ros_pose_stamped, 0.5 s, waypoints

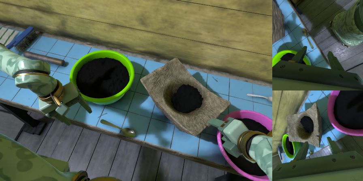R 456 -500 212, 52 27 -81, -39 -77 -51, 62. L 406 -43 200, -3 -30 -95, -63 74 -22, 71. Camera 202 -296 766, 52 13 -85, 23 -97 -1
right_pose: {position: {x: 0.4560, y: -0.4996, z: 0.2123}, orientation: {x: -0.914, y: 0.264, z: -0.221, w: 0.214}}
right_gripper: {position: 0.0620}
left_pose: {position: {x: 0.4065, y: -0.0433, z: 0.2003}, orientation: {x: 0.330, y: -0.931, z: 0.141, w: 0.064}}
left_gripper: {position: 0.0709}

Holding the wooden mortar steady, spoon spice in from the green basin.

right_pose: {position: {x: 0.4909, y: -0.5127, z: 0.1665}, orientation: {x: -0.832, y: 0.356, z: -0.273, w: 0.326}}
left_pose: {position: {x: 0.4123, y: -0.0904, z: 0.1139}, orientation: {x: 0.496, y: -0.803, z: 0.271, w: 0.188}}
left_gripper: {position: 0.0589}
